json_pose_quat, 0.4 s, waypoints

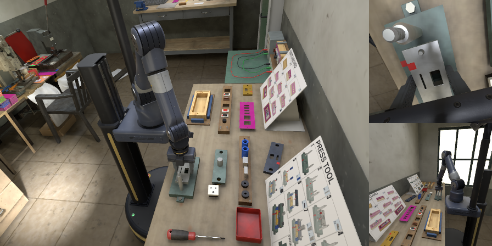R 266 -259 889, 0 0 -100, 100 0 0, 56. Base. Camera 481 -894 1680, -22 75 -62, 98 18 -12
{"arm": {"position": [0.266, -0.259, 0.889], "rotation": [0.000, 0.708, 0.706, -0.001], "gripper": 0.056}, "base": [0.000, 0.000, 0.000]}

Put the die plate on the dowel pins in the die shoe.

{"arm": {"position": [0.266, -0.259, 0.881], "rotation": [0.001, 0.708, 0.706, -0.002], "gripper": 0.046}}
